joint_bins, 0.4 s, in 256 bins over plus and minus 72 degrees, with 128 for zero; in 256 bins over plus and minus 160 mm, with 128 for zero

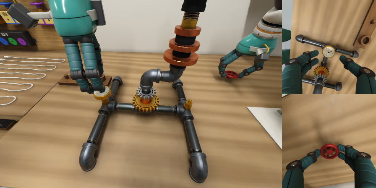R joints 56 85 -74 99 -104 59 159, 430 -466 39, 14 -11 -98, 58 81 -1, 42, tips 0 -30 145, 12 29 146, -12 30 146. L joints 104 35 -98 99 99 -66 -106, 410 17 127, -1 0 -100, 99 -12 -1, 54, tips 0 36 145, 12 -35 147, -12 -35 147. Torso joints 488. Base. Head -16 44. Camera 187 -23 269, 69 -20 -69, -28 -96 0

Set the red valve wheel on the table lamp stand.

131 130 129 140 129 133 112 54 128 128 128 128 128 128 128 128 128 128 128 128 128 128 128 128 110 128 128 128 128 128 128 128 128 128 128 128 128 128 128 128
